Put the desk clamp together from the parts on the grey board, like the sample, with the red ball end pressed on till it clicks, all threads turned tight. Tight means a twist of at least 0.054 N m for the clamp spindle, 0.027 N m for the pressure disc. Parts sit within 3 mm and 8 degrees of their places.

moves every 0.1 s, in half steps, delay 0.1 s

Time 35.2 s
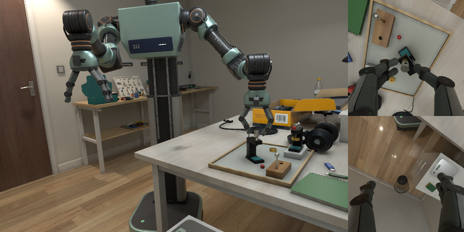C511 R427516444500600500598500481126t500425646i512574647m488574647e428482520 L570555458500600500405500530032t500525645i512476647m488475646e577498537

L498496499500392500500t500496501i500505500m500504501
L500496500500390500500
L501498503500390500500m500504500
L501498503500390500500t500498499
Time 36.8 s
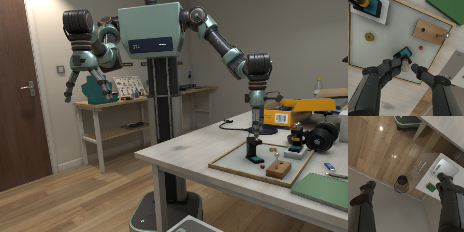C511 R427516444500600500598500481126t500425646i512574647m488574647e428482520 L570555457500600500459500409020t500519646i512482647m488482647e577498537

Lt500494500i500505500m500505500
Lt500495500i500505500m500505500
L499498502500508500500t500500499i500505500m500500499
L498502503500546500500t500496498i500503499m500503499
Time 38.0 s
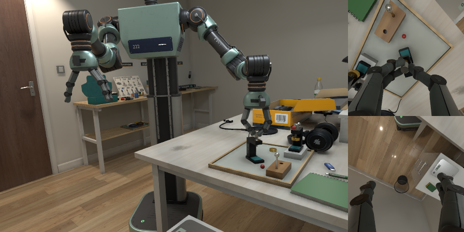C511 R427515445500600500598500481126t500425646i512574647m488574647e428482520 L570556458500600500403500524006t500512645i512490646m488488646e576499537

L502504504500612500500
L502504504500614500500
L503504502500612500500
L503504502502610501500
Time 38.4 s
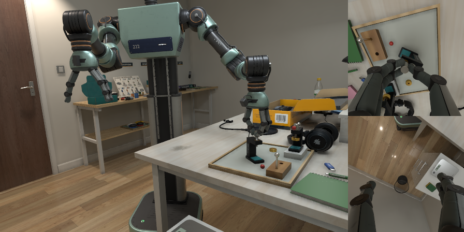C511 R427515445500600500598500481126t500425646i512574647m488574647e428482520 L570556458500600500453500588006t500512645i512490646m488488646e577499537

L503504502502612501500
L502504501500612500500
L502504501500612500500
L502504501500614500500
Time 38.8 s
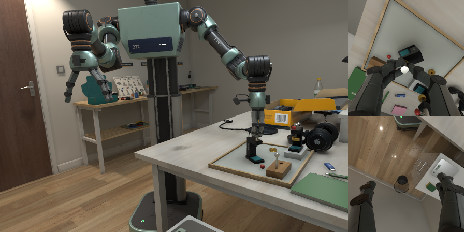C511 R427515445500600500598500481126t500425646i512574647m488574647e428482520 L571557458500600501533499594006t500512645i512490646m488488646e577499537

L503504499502612501500
L501504498502612501500
L500504500500612500500
L500506500499614502500
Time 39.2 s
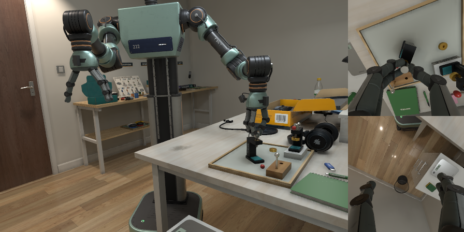C511 R427515445500600500598500481126t500425646i512574647m488574647e428482520 L571557458500600501592499538006t500512645i512490646m488488646e577499537

L500506500500614500500
L498504499500614500500
L496504499500614500500
L496504499500612500500t500490496i500506498m500508498
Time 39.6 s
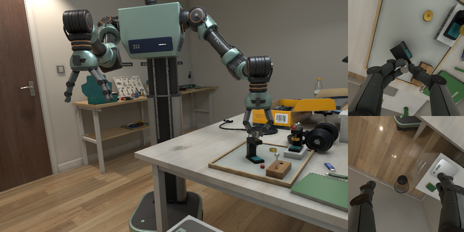C511 R427515445500600500598500481126t500425646i512574647m488574647e428482520 L571557458500600500585500447006t500512645i512490646m488488646e577499537

L497504501500612500500t500496498i500503499m500503499
L497506501500610500500t500501500i500499500m500499500
L496504502500578500500t500502500i500498500m500498500
L498498503500532500500t500503500i500497500m500497500
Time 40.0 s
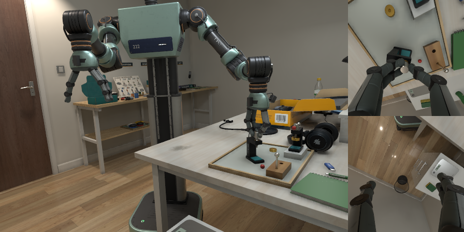C511 R427515445500600500598500481126t500425646i512574647m488574647e428482520 L571557457500600500528500404007t500512645i512489646m488487646e576499537

L501496503500474500500t500504500i500496500m500496500
L501496503500424500500t500511500i500488500m500489500
L499496504500398500500i500487500
L499494504499390497500i500488501m500494501
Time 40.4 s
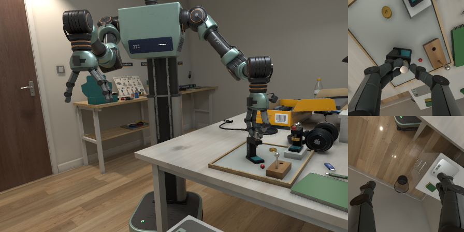C511 R427516444500600500598500481126t500425646i512574647m488574647e428482520 L571557457500600500539501408017t500517645i512484646m488483646e576499537

L499494504499390497500i500496501
L499496504500388500500
L499496504500388500500i500502500
L499496504500388500500
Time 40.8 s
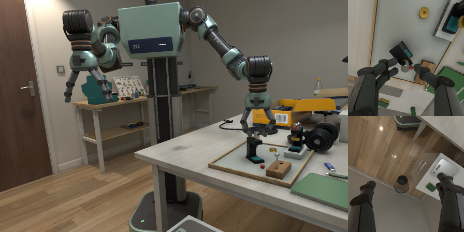C511 R427516445500600500598500481126t500425646i512574647m488574647e428482520 L571557458500600501594500466033t500525645i512475647m488476647e577499537

L498496503500388500500
L498496503498388499500
L498496503498390499500
L498496503500390500500
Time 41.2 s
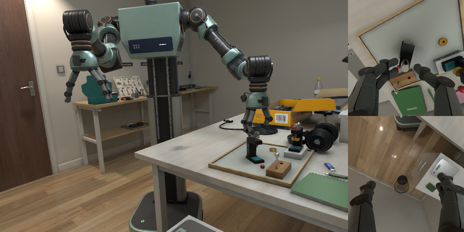C511 R427516444500600500598500481126t500425646i512574647m488574647e428482520 L571557458500600500588500547032t500525645i512476646m488476647e577499537

L496496502500388500500
L496496502500388500500
L496496502500390500500
L496496502500388500500
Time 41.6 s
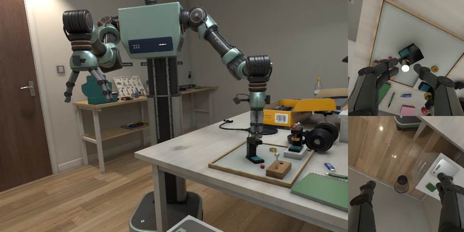C511 R427516444500600500598500481126t500425646i512574647m488574647e428482520 L571556458500600501526499597032t500525645i512476646m488476647e577499538

L496498502500392500500
L496498502500392500500
L497498501501388498500
L497496501499388497500t500499500i500501500m500503499
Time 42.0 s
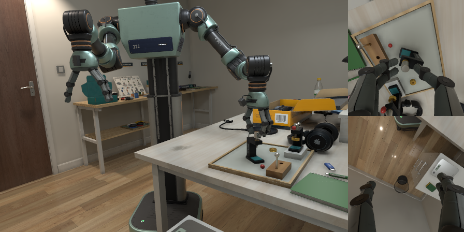C511 R427515444500600500598500481126t500425646i512574647m488574647e428482520 L570556458499600501447499585032t500525645i512476646m488476647e577499537

L499496502498388499500t500496500i500505500m500505499
L499498502500388500500
L499498502500390500500t500496500i500505500m500503500
L499498502500392500500t500499500i500501500
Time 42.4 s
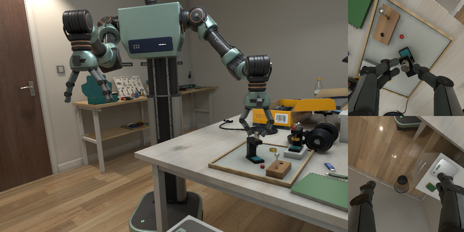C511 R427516444500600500598500481126t500425646i512574647m488574647e428482520 L570556458500600501401500517026t500522645i512479646m488480646e577499537

L500498500498422499500m500500501
L499496502499466497500t500498500i500502500m500502500
L498496503500494500500t500500501i500501500m500501500
Lt500497499i500502499m500503499
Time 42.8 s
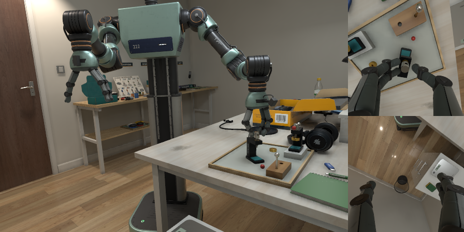C511 R427516444500600500598500481126t500425646i512574647m488574647e428482520 L570556457500600500407500463023t500521645i512481646m488481647e576499537

L501498503500500500500t500499500i500500501m500499500
L499498502i500501500m500501500
Lt500497501i500504501m500504501
L498498503t500496501i500505500
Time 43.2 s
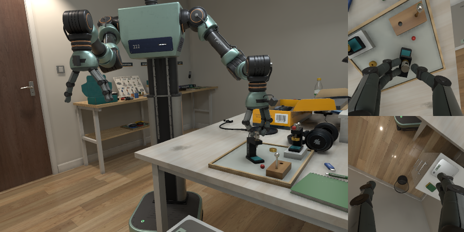C511 R427516444500600500598500481126t500425646i512574647m488574647e428482520 L570556457500600500407500462020t500519645i512482647m488482646e577499537

L498498503t500496500i500505500m500505500
Lt500495500i500506500m500506500
Lt500494500i500506500m500506500
L499498502498502499500t500499500i500506500m500501500
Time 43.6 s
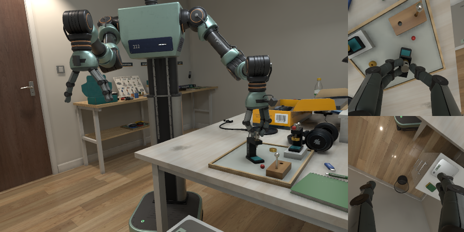C511 R427516444500600500598500481126t500425646i512574647m488574647e428482520 L570556458500600500407500463012t500515646i512487647m488486647e576499537

L498502503498534499500t500496498i500503498m500504498
L498504503500576500500t500491496i500506497m500508496
L498504503502602501500t500486494i500508496m500512495
L499504504500610500500t500487494i500509496
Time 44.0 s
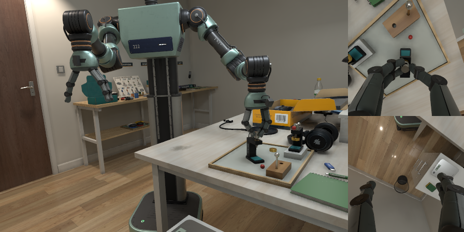C511 R427515445500600500598500481126t500425646i512574647m488574647e428482520 L570557458500600500401500489008t500514646i512489647m488488647e576499537

L499504504500612500500t500487494i500509496
L499506504500612500500
L501506503500610500500
L502504504500610500500
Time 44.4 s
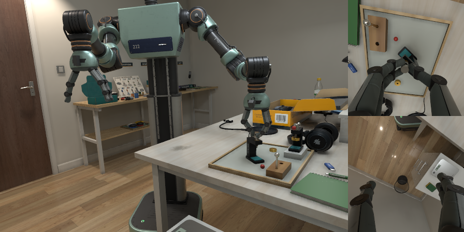C511 R427515445500600500598500481126t500425646i512574647m488574647e428482520 L570558458500600500424500566007t500512645i512490646m488488647e576499538

L502504504502610501500
L502504501502614501500
L502504501500610500500
L502504501500610500500
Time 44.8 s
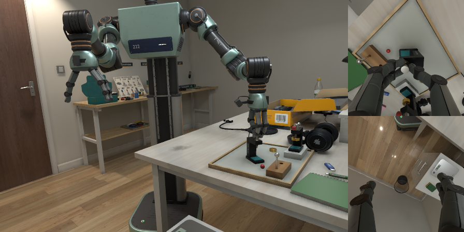C511 R427516445500600500598500481126t500425646i512574647m488574647e428482520 L570558458500600500497500600007t500513645i512490646m488489647e576499538

L502504501500612500500
L502504501500612500500
L502504501500610500500
L500504500501610498500
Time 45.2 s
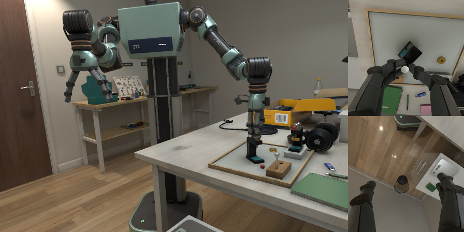C511 R427515445500600500598500481126t500425646i512574647m488574647e428482520 L571558458500600500571500570006t500513645i512490646m488489646e577499538

L500504500501612498500
L500504500500612500500
L498504499500612500500
L498504499500610500500
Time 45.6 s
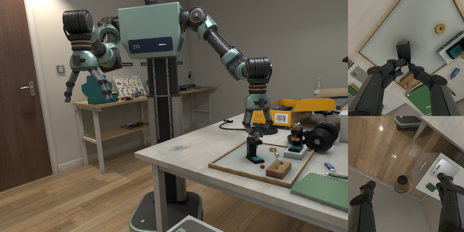C511 R427515445500600500598500481126t500425646i512574647m488574647e428482520 L571558458501600500600499495006t500513645i512490646m488489646e576499537

L498504499500610500500
L498504499500610500500t500489495i500507497m500510496
L497504501500610500500t500495498i500503499m500504498
L497504501500610500500t500501500i500501500m500499500
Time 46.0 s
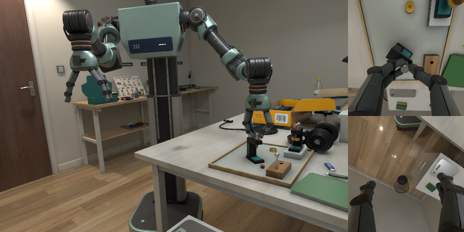C511 R427515445500600500598500481126t500425646i512574647m488574647e428482520 L571558457500600500564500424006t500512645i512490646m488489646e576499537

L497502501500578500500t500502500i500499500m500498500
L496498502t500503500i500497500m500498500
L499496502500474500500t500504500i500496500m500497500
L501496503500420500500t500510500i500489500m500490500
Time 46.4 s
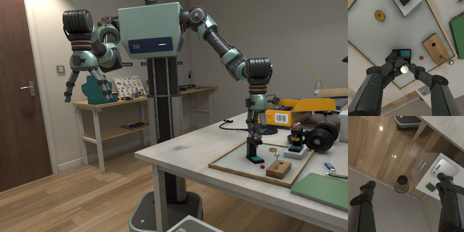C511 R427515445500600500598500481126t500425646i512574647m488574647e428482520 L571558457500600500514500401011t500515645i512488646m488486647e576499537

L501496503500392500500i500486500m500488499
L499496504500384500500
L501496506501386498500i500495500m500496500
L501496506501382498500
